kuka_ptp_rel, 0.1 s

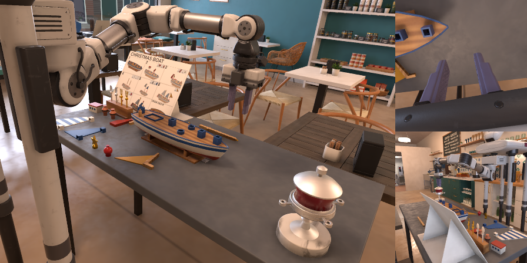R joints -21 111 85 105 68 90 -87, 633 -267 239, 0 0 -100, 5 -100 0, 36. Torso joints 640. Base. Camera -87 -639 502, 75 53 -40, 60 -79 8

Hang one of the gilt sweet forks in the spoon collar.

PTP_REL {A1 -3.19, A2 -1.51, A3 -1.19, A4 1.75, A5 1.11, A6 0.87, A7 -1.54}
